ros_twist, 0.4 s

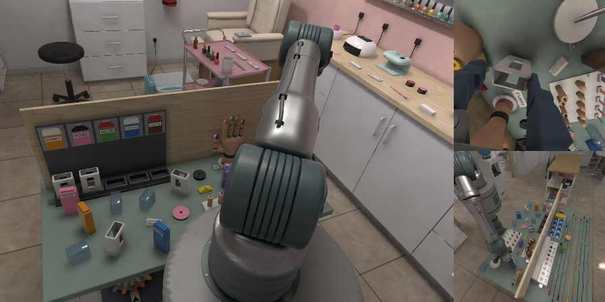R 335 -559 85, 6 4 -100, -53 85 1, 73. Base. Camera -98 290 878, 46 -62 -63, -74 -67 12

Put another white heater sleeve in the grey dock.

twist: {linear: {x: 0.002, y: -0.004, z: -0.003}, angular: {x: 0.00, y: 0.00, z: 0.00}}
gripper: {position: 0.055}
cmd_vel: {linear: {x: 0.000, y: 0.000}, angular: {z: 0.000}}
